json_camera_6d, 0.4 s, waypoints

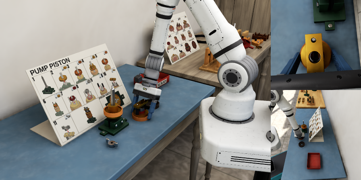R 26 100 1253, -25 96 8, -82 -25 51, 74. Base. Camera 647, 0 -90 -43
{"arm": {"position": [0.026, 0.100, 1.253], "rotation": [-0.515, -0.064, -0.855, -0.820, -0.254, 0.513], "gripper": 0.074}, "base": [0.000, 0.000, 0.000]}

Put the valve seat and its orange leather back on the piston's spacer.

{"arm": {"position": [0.010, -0.026, 1.180], "rotation": [-0.511, -0.067, -0.857, -0.824, -0.247, 0.510], "gripper": 0.063}, "base": [0.000, 0.000, 0.000]}
